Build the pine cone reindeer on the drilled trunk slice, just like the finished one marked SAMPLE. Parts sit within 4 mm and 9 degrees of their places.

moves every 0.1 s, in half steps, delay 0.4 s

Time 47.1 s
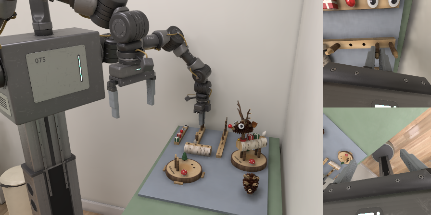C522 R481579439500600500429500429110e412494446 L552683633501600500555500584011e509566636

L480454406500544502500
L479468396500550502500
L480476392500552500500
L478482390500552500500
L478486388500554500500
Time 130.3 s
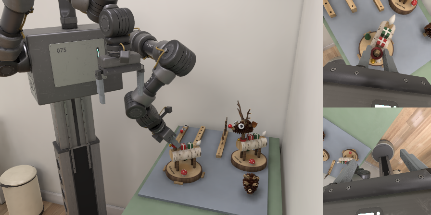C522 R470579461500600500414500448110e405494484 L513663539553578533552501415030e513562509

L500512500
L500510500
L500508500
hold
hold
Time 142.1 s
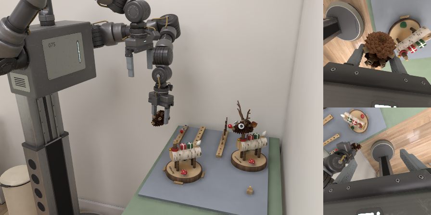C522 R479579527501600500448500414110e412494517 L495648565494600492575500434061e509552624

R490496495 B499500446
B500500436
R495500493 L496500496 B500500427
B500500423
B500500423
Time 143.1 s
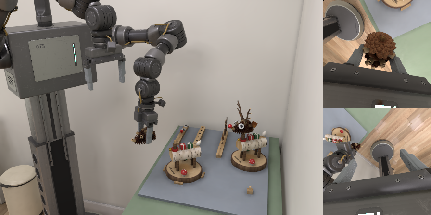C522 R448580489500600500421500439110e381494505 L476649520491599495546500411061e510552571

L504500502 B500500470
R506500505 B500500485
R506498505 L506498505
hold
hold
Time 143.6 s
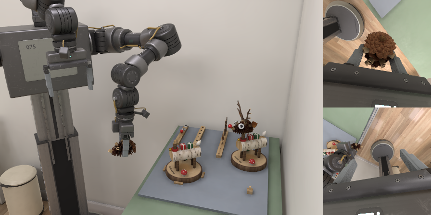C522 R427579476500600500411500455110e364494504 L460648501490599497529500404061e503552544

hold
hold
L517496514
L538490529
L564486548500500504500
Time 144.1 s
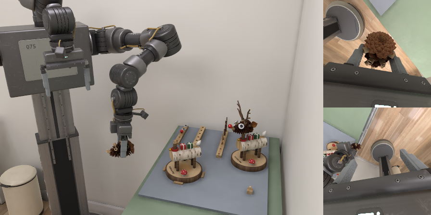C522 R427579476500600500410500456110e364494505 L460648501490599497528500404061e503552544

L577482557499500506500
L587482562497500506500
L587482564498500504500e553488599
L583484564500500504500e545488598
L583482562499498506500e537490598
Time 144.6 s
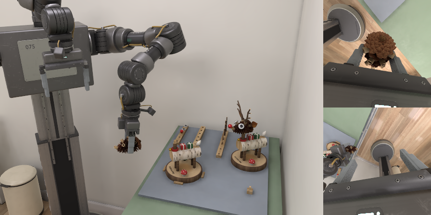C522 R426579476500600500410500456110e364494505 L471646508488599497528500404061e512551555

L583486562499498506500
L587490564500500504500
L585498564500500504500
L577506557500500504500
L557524541
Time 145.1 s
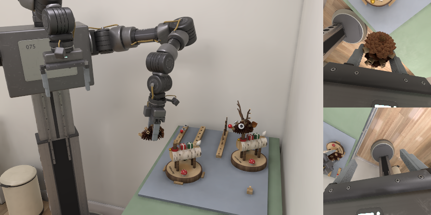C522 R426579476500600500410500456110e364494505 L492642524483598495529500404061e523549581

L534538525500500502500
L513538509
L504526502
L500512498
L500504500
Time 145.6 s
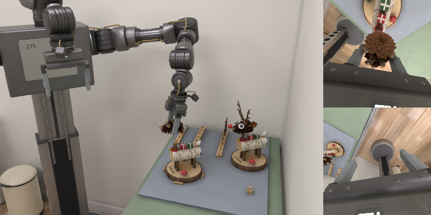C522 R427579476500600500410500456110e364494505 L509646537480598494529500404061e527553597

hold
hold
hold
hold
hold
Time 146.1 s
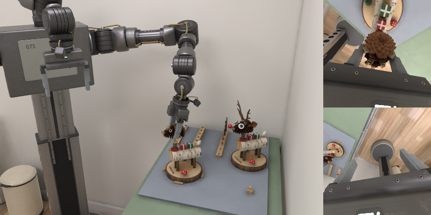C522 R426579476500600500410500456110e364494505 L510649537480598494529500404061e527555597

hold
L498502500
L498504500
L498508500500500498500
L498508500
L498510500
L500510500e499498494
L500510500
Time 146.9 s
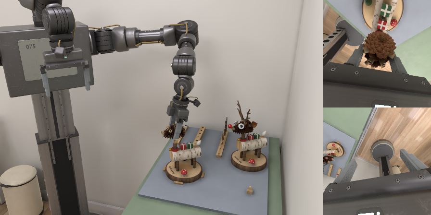C522 R426579476500600500410500456110e364494505 L510650537480598494529500404061e527555596

L500508500
L498508500
L500510500
L500510500
L500508500
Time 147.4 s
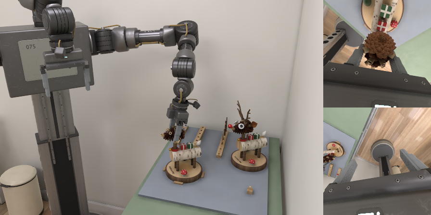C522 R426579476500600500410500456110e364494505 L510652537480598494529500404061e527556595

L498504500
hold
hold
hold
hold
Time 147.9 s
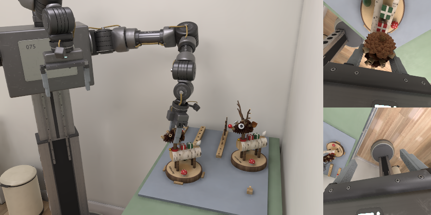C522 R426579476500600500410500456110e364494505 L510655537480598494529500404061e527557595

hold
L500500500500500500519
hold
hold
hold
hold
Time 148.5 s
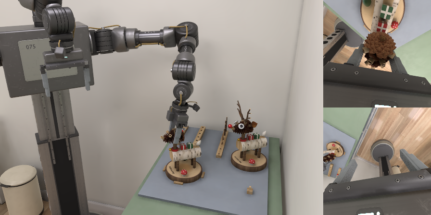C522 R426579476500600500410500456110e364494505 L510655537480598494529500404061e527557595

hold
L500490500
L500476500
L500454500
L498430500
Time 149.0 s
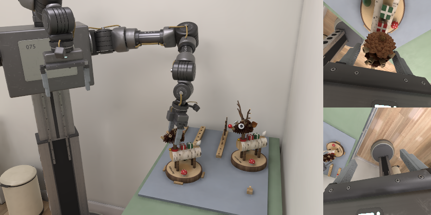C522 R426579476500600500410500456110e364494505 L510655537480598494529500404080e527557595

L508426519502496500500
L526444546506490501500
L539476578512482501500
L544508596518472500500e501502558
L541530606522464498500e501514558
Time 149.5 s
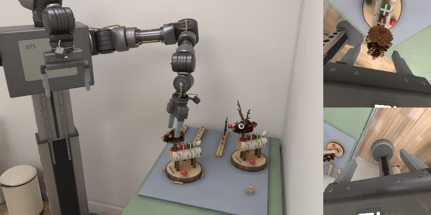C522 R426579476500600500410500456110e364494505 L510643538481598494529500404080e527552599

L537536606524460496500e499520552
L531538605525460494500
L529540605525460492500
L527542607525460492500
L526544609525460492500
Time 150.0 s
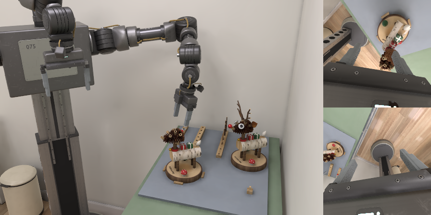C522 R427579476500600500410500456110e364494505 L520644561481598504552513416080e527553614

L525544607523462490500
L521544606523462488500
L519544606523460488500
L514544608523460486500
L514546608524462484500
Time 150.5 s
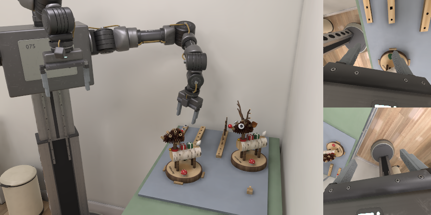C522 R426579476500600500410500456110e364494505 L527655588484597519579524443080e526560627

L512546608524462484500
L513548606522462484500
L508548607522462482500
L505548605522464480500
L501550602522464480500e493516513
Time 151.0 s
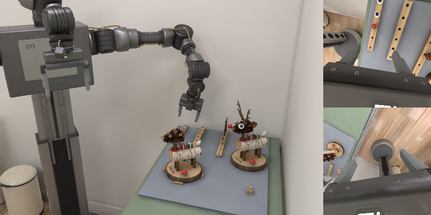C522 R426579476500600500410500456110e364494505 L531666615486593533595521478080e523566637

L499554598518468482500e495518506
L494556590514474483500e498518500
Re500498500 L494558572509484489500e501522492
L492558545505492494500e504530480
L494554526e504532476
